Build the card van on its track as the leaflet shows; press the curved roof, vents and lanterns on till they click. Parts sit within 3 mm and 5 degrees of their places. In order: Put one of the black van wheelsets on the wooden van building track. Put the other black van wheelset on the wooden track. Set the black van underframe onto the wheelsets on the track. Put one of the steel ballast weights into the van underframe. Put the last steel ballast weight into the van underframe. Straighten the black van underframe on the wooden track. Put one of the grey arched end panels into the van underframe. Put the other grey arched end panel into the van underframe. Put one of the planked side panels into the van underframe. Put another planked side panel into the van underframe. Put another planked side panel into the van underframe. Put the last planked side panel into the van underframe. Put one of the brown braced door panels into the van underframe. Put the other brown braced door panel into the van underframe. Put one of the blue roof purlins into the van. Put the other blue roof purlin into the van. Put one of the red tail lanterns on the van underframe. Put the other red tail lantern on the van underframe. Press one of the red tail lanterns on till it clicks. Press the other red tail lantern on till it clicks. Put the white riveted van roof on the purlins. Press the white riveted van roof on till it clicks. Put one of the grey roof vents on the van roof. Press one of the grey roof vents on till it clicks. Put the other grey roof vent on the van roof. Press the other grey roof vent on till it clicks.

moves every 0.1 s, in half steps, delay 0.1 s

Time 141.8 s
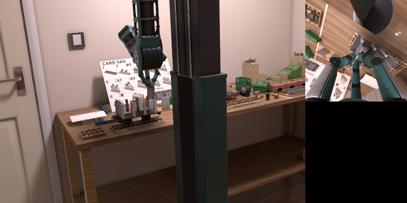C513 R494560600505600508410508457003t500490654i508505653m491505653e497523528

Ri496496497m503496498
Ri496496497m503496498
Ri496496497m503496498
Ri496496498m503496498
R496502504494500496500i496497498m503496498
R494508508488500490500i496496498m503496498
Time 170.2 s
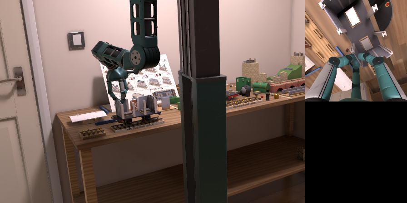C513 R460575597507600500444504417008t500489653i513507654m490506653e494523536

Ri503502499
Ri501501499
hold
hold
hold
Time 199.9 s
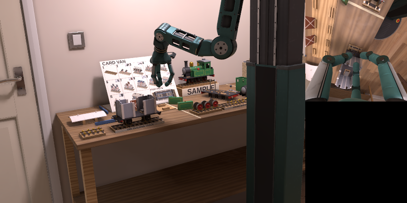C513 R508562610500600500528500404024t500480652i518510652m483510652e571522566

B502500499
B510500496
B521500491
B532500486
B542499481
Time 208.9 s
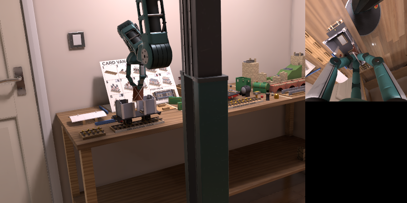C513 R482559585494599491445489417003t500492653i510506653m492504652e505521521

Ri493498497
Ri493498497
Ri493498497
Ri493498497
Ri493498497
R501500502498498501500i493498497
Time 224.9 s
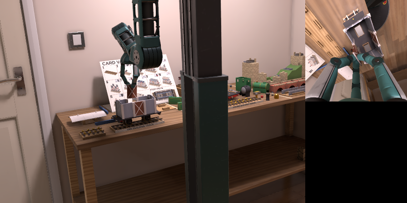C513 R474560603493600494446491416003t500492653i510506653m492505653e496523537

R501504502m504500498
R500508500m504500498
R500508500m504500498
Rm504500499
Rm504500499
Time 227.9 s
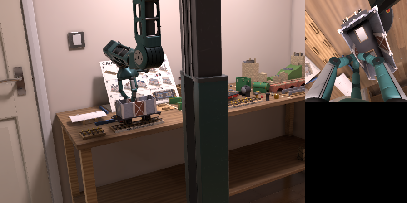C513 R472575602508600499446504416008t500489653i513507654m490506653e497523535

Rt500493499i503502499m494503500
Ri501501499m497502500
hold
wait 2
R500498500t500501500
R500490500
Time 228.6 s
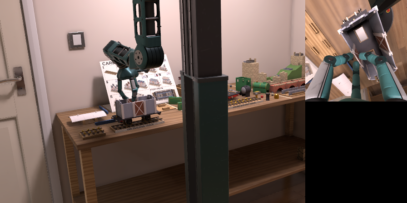C513 R472575602508600499446504416018t500483652i515509653m485508653e497523535

R500482500
R500474500
R500474500
R500482500
R500494500
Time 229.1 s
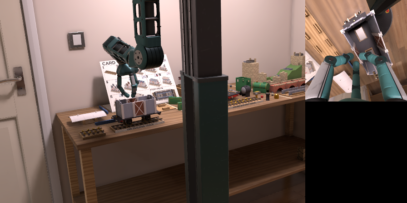C513 R472570602508600500446504416017t500484652i515509653m485508653e497523536

hold
hold
R468490511501500504500t500496500i503502500m496502500
R436484523502498506500t500495500i504502500
R411500532500498506500m496502500
R404528534500500506500
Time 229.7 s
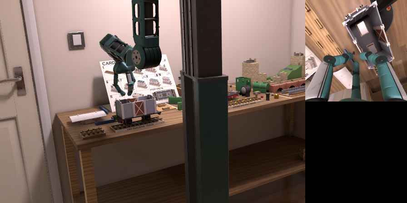C513 R464568605506600500446503416024t500480652i517510653m483510652e491522542

R409558532500502508500t500499500
R425578528500502508500
R451590516500502506500
R475592507501502504500
R492578502
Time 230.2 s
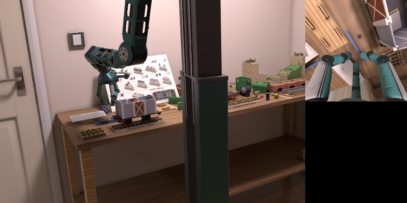C513 R444586612501600500445500417027t500478652i519511653m481511653e480520552

R500554500
R502528499
hold
hold
hold
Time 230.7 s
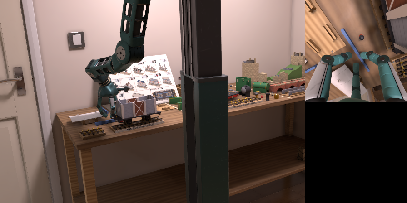C513 R444596612500600500445500417027t500478652i519511653m481511653e479519553

R500514500t500505500i495497500m505497500
R500528500
R500530500
R500522500501500502500t500505500i495497500m505497500
Ri495497500m505497500
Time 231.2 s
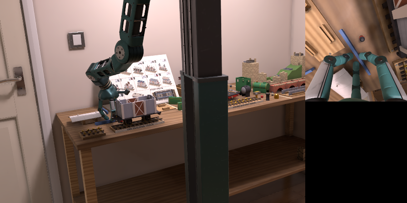C513 R444601612500600500445500417017t500483652i514508653m486508653e478518554

Rt500505500i495497500m505497500
Rt500505500i499500499m501500499
Rt500505500
R500502500t500506500m500500499
Rt500502499i495497498m503498499
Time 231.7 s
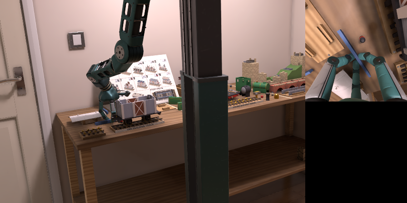C513 R444602612499600500445500417011t500489653i514508653m488507652e478519554

Rt500504497i491495496m507496497
Rt500506495i488493494m509495495
hold
Rt500506497i489494495m507496497
R500496500t500505498m506497498
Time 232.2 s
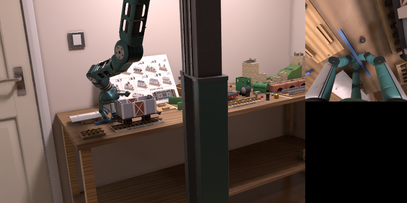C513 R444602612499600500445500417006t500491651i513507653m492505651e478519554

R500482500m505497498
R501464498
R505444495
R514428490500498500500
R530410481498496499500m506498497
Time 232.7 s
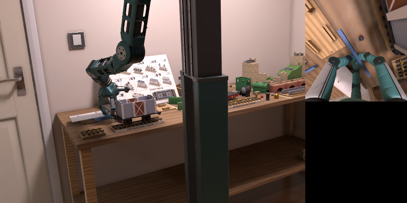C513 R445593611499600501445500417006t500491652i513507653m492505652e482520550

R544400473496496499500m506498497
R551394469496496499500m506498497
R557394465496496499500t501504498m506498497
R567406458495498497500i489493494m506498497
R577428451493498498500t501504498m506499497
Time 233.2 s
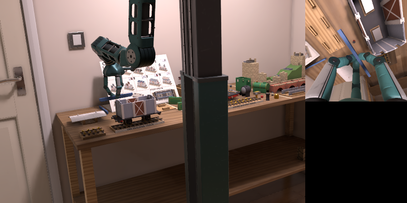C513 R457566604499600498448498415006t500491652i513507653m492505652e492522541

R590474443493500498500t501504498m506499497
R593516440493504498500t501504498i489493494m506499497
R574540452493506498500t501504498i489493494m506499497
R547542470t501504498i489493494m506499497
R521528486498502499500t501504498i489493494m506499497
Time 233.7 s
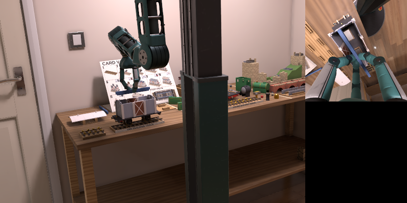C513 R478565590500600493446494416006t500491652i513507653m492505651e504522525

R505512496t501504498i489493494m506499497
Rt501504498i489493494m506499497
Rt501504498i489493494m506500497
Rt501504498m506500497
R500502500495500497500t501504498m506500497
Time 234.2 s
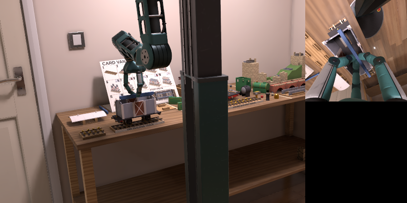C513 R479568589501600492445494416006t500491652i513507653m492505651e504522524

R499506502493500496500t501504498i489493493m506500497
R497508505i489493494m506500498
R499508502t501504498i489493494m506500498
R499506502t501504498i489493494m506500498
R499504502t501503498i489492494m507500497
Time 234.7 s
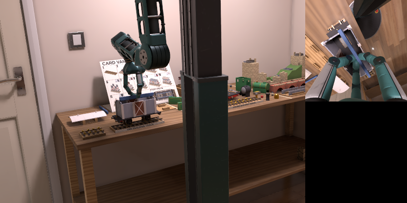C513 R479569590503599489445492417006t500491652i513507653m491505651e503522527

R499502502t501503498i489492494m507500497
R500504500498500501500t501503499i489492494m507500498
R500506500t501504499i489492494m507501498
R501506498500498500500t501504499i489492494m507501498
R501506498t501504498i489492494m507501497
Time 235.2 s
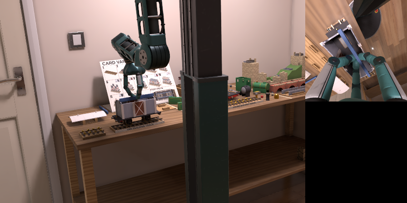C513 R479571590502599488445491417006t500491652i513507653m492505652e502522527

R501506498t501504498i489492494m507501497
R500504500500502500500t501504498i489492494m507501497
R499502502500506500500t501503498i489492494m506501498
R497502505t501503498i489492494m506501498
R499504502501500498500t501504498i489492494m506501498
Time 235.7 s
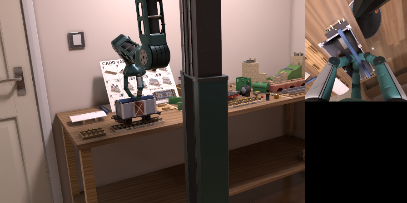C513 R479572590502599488444491418006t500491652i513507653m492505651e502522527

Rt500505497i489494494m506496496
hold
hold
R499504498501500496500
R497506497504498493500
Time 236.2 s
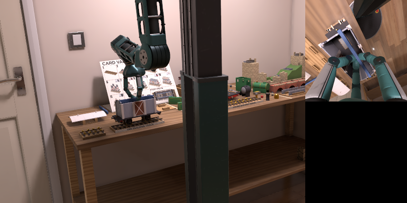C513 R479572590503599489444493417006t500491651i513507653m492505651e503522527

R495504497
R495502497
R498504499499500502500
R500506500497500505500
R502504501497500505500
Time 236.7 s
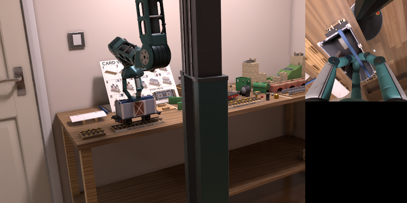C513 R478574589506599490445495417005t500491651i513508653m492505651e503522527

hold
hold
hold
Rt500502499i494497497m503498498
Rt500500501i499500500m501500500
Rt500499500i501500500m499501500
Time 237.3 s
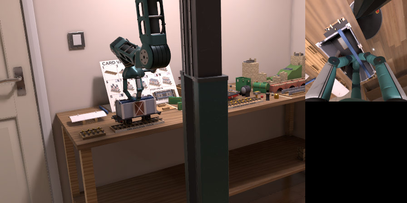C513 R478574589504599489445493417007t500491652i514508653m492505651e503522527

Rt500498500i501501500m498501500
R500500500t500497500i502501500m498501500
Rt500497500i502501500m497502500
Rt500494500i504502499m494503500
Rt500494500m495503501
Ri504502499m496502501
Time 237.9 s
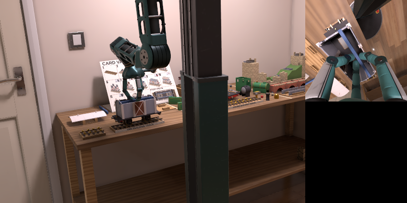C513 R478574590504599489445493417015t500485652i516509652m487507651e503522527

Rm498501501
Rt500499501i503502501m498501501
R500498500
hold
R500498500
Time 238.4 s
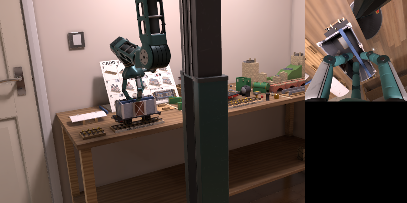C513 R478573590504599489445493417022t500481653i518511652m484509652e503522527

R499494498
R499488498i501500501
R500480500
R500470500i497499500
R500472500
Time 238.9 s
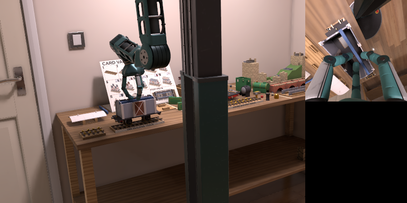C513 R478569589504599489445493417023t500481653i519511653m484509652e503522527

R500484500
hold
hold
hold
R479490529501492498500t500497500i502501500m497502500
R457478560505482495500
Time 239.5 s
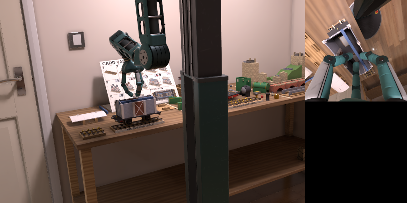C513 R478567590504599489445493417021t500481653i517510652m484509652e501522529

R439470586507476494500
R431468599508476491500
R426464604508476491500
R427462602510476491500
R429462601510478491500
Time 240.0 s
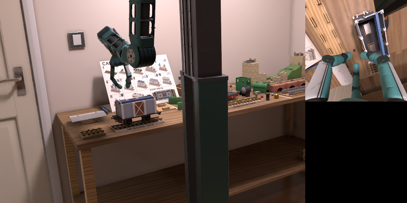C513 R461559614513599497464502407027t500478653i519511653m481511652e485520551

R429462601508478491500
R427462602507478490500
R427464602507480490500
R427464602507482490500
R429464601507482490500
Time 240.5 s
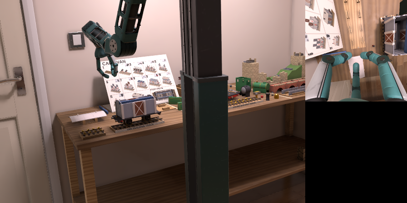C513 R443549641522597506483510402027t500478653i519511653m481511652e466508573

R436468589508484491500
R448474571507486494500
R470484542505492496500
hold
hold
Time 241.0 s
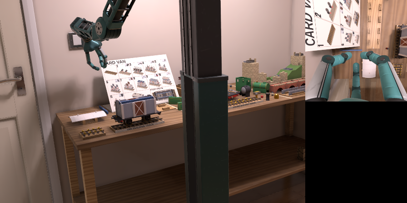C513 R430543660528595513495515401027t500478653i519511653m481511652e456495584

hold
hold
R500502500
hold
R500502500
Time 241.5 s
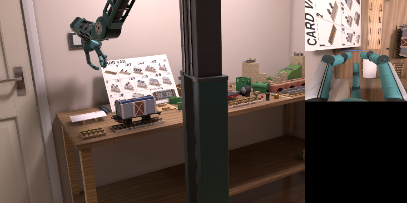C513 R430543659528595514495516401027t500478653i519511653m481511652e456495584

hold
hold
hold
R500506500
R500516500e500514500
R500526500e500528500
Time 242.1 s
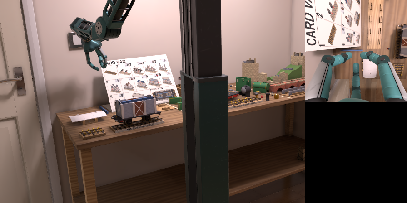C513 R430544660528595514495516401027t500478653i519511653m481511652e456496584

R499536498e500538500
R500544500e500540500
R500550500e500542500
R500546500e500542500
R500542500e500542500
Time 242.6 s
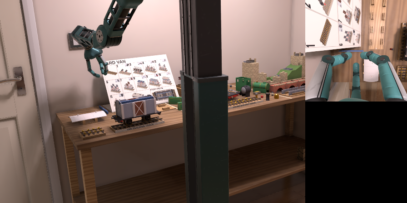C513 R430555660528595514495516401027t500478653i519511653m481511652e456506584

R500540500e500542500
R500542500e500542500
R499542498e500542500
R499540498e500542500
R500542500e500542500
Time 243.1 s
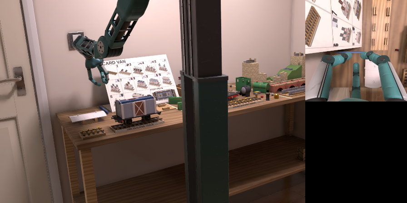C513 R430566659528595514495516401027t500478653i519511653m481511652e456518584

R500540500e501542502
R500542500e501542502
R500542500e500542500
R502540499e500542500
R502538499e500542500
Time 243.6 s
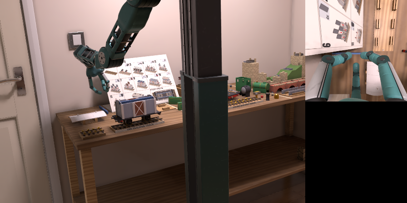C513 R430577659528595514495516401027t500478653i519511653m481511652e456529584

R500542500e500542500
R500544500e500542500
R500542500e500542500
R500540500e500542500
R500540500e500542500
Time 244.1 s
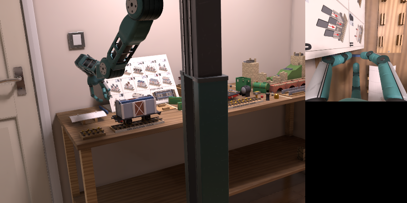C513 R430588660528595514495516401027t500478653i519511653m481511652e456540584

R500536500e500542500
R500528500e500540500
R500516500e500526500
hold
hold
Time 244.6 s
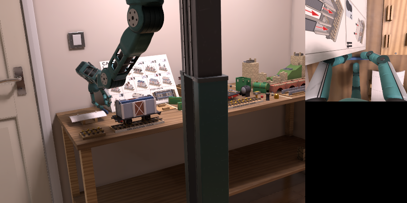C513 R430595660528595514495516401027t500478653i519511653m481511652e456548584

hold
R499502498
hold
R500504500
R500510500498498501500
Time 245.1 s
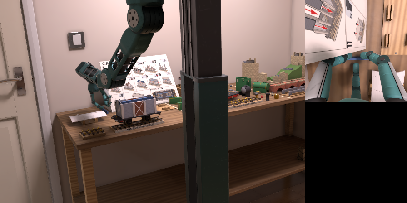C513 R430596659528595514495516401027t500478653i519511653m481511652e456547584

R500516500
R499522498
R499524498500498500500
R500520500
R500514500500500500500
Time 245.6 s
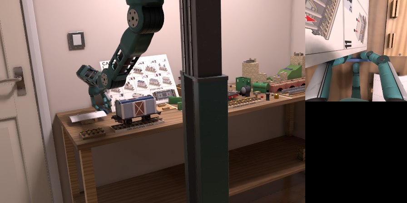C513 R430601659527595513497515401027t500478653i519511653m481511652e456548584

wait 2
Rt500502500i499499500m500500501
Rt500506500i496497500m504498501
Rm504498500
Rt500506500i495497500m505497500
Rt500506500i495497500m505497500
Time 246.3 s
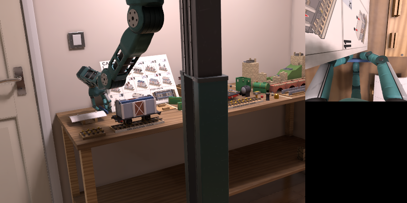C513 R430601659527595513496515401018t500484653i515509653m484509653e456548584

Rt500506500i495497500
Rt500506500i495497500
Rt500500499i495497499m501500499
Ri494497499
Ri494497499
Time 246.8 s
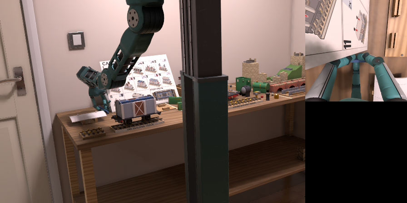C513 R430601659527595513496515401009t500488653i510506653m486508653e456548584

Rt500501500i498499499m503498499
Rt500505498i495497496m507496496
Rt500508497i492495494m511494495
hold
hold
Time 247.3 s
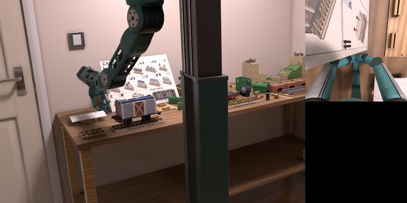C513 R430601659527595513496515401006t500491652i507504652m487508653e456548584

hold
R500492500
R500482500e500484500
R500470500e500468500
R500462500e500458500
